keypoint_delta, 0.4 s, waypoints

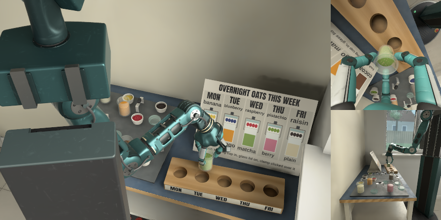R 126 1087 878, -1 100 1, -99 -1 -10, 46, tips 0 -32 152, 27 16 152, -27 16 152. Base. Camera 2012, -2 70 72, 100 2 0

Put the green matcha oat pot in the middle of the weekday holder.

R560508451487499498515500502t500512496i485491494m515491494 B500500500
